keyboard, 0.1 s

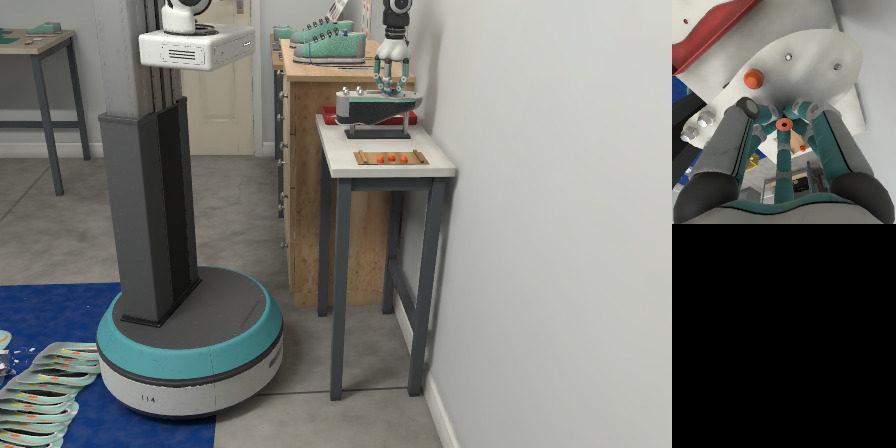R 180 406 1799, 0 100 0, 19 0 -98, 14, tips 0 -15 145, 14 -5 146, 9 13 146, -9 12 146, -14 -5 146. Camera 1379, 1 43 90, 100 -3 0

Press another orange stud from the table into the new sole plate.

> x14
